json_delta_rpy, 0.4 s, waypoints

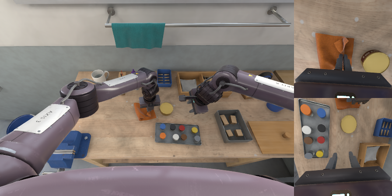R 471 -229 141, 25 4 -97, 96 13 26, 38. L 520 -15 26, 4 1 -100, 17 -99 -1, 4. Base. Head 0 56. Camera 128 -3 738, 55 0 -83, 0 -100 0

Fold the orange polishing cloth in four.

{"right": {"position": {"x": -0.2, "y": 0.6, "z": 0.1}, "rotation": {"roll": -0.1, "pitch": 0.0, "yaw": 0.0}}, "left": {"position": {"x": 0.3, "y": -0.2, "z": -1.6}, "rotation": {"roll": -0.1, "pitch": -0.1, "yaw": 0.0}, "grip": 0.04}}
